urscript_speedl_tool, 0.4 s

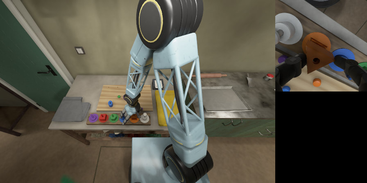R -39 803 386, -2 100 2, -88 -1 -48, 50, tips 0 -38 176, 30 103 174, 0 35 178, -30 95 177. Base. Camera 925, 0 78 62, 100 0 0

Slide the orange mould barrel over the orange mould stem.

speedl(in_tool([-0.009, -0.007, 0.040, -0.07, 0.07, 0.03]), a=5)
rq_move(196)
set_thumb([0.000, 0.000, 0.000])
set_index([0.000, 0.000, 0.000])
set_middle([0.000, 0.000, 0.000])
set_ring([0.000, 0.000, 0.000])
set_base([0.000, 0.000, 0.000])
